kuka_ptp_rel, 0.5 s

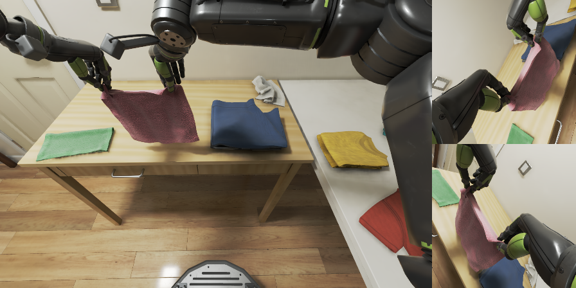R joints 116 4 -98 83 77 -61 56, 529 128 1093, 17 0 -99, 85 51 15, 0, tips 17 33 124, 22 48 125, 2 47 125, -13 47 122, -27 49 109. L joints 101 67 -79 98 94 -65 -4, 531 301 1092, 17 0 -99, -81 58 -14, 0, tips 14 -38 125, 22 -51 126, 6 -52 127, -12 -47 122, -28 -49 109. Torso joints 379. Base. Head 0 49. Camera 101 3 1345, 66 0 -75, 0 -100 0

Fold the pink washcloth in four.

R: PTP_REL {A1 -0.47, A2 -0.01, A3 -0.38, A4 0.60, A5 -0.83, A6 0.29, A7 0.87}
L: PTP_REL {A1 -0.66, A2 0.42, A3 -0.11, A4 0.63, A5 -0.33, A6 0.69, A7 0.13}
